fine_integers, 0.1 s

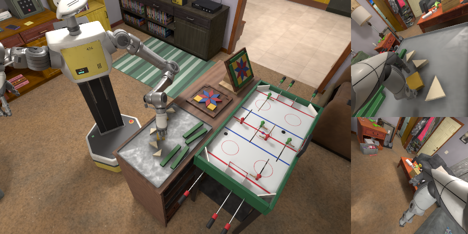R 376 -368 437, -1 0 -100, 91 -42 0, 104, tips 9 -10 133, 25 112 135, 7 113 135, -11 113 131. L 578 248 41, 1 0 -100, -94 34 -1, 36, tips 13 -15 134, 16 -87 136, 7 -47 80, -11 -44 71. Base. Camera 1293 -21 1129, -56 30 -77, 46 89 0
37574,-36843,43654,-26451,-16902,73,10370,876,-998,13307,2489,11225,13492,652,11268,13534,-1138,11309,13134,57813,24843,4120,-17968,25681,-168,3616,1269,-1462,13398,1606,-8661,13581,687,-4736,7996,-1067,-4366,7109,0,0,0

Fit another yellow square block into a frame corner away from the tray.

37600,-36829,43652,-26446,-16898,68,10370,877,-993,13309,2491,11221,13493,655,11266,13535,-1140,11305,13136,57795,24814,2976,-17966,25671,-171,3647,1294,-1419,13402,1611,-8601,13584,688,-4737,8006,-1065,-4365,7119,-3,-6,0
